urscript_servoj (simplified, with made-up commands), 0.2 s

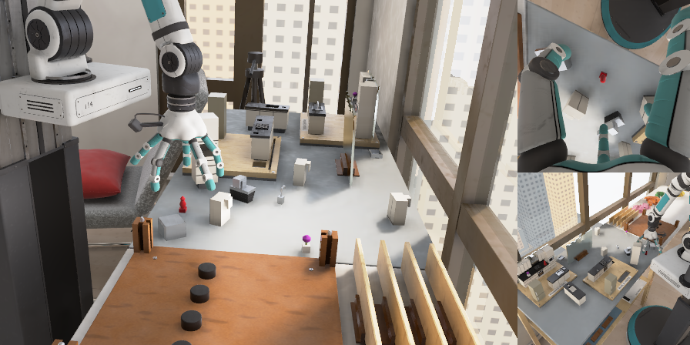R joints 6 16 140 -1 24 -82, 395 -36 80, 0 0 -100, 24 97 -1, 151, tips 0 -82 147, 112 -36 129, 49 68 147, -50 68 147, -112 -37 130. Torso joints 762. Base. Camera 927 -974 518, -33 87 -37, 93 36 4
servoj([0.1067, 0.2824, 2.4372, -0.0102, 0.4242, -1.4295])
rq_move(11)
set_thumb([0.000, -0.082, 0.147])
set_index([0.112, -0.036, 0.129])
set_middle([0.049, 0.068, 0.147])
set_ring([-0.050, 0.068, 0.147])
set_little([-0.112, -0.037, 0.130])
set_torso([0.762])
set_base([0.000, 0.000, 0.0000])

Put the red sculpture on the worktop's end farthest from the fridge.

servoj([0.1112, 0.3089, 2.4306, -0.0129, 0.4039, -1.4510])
rq_move(39)
set_thumb([0.000, -0.074, 0.147])
set_index([0.113, -0.037, 0.129])
set_middle([0.043, 0.059, 0.147])
set_ring([-0.044, 0.060, 0.147])
set_little([-0.113, -0.037, 0.130])
set_base([0.000, 0.000, 0.0001])
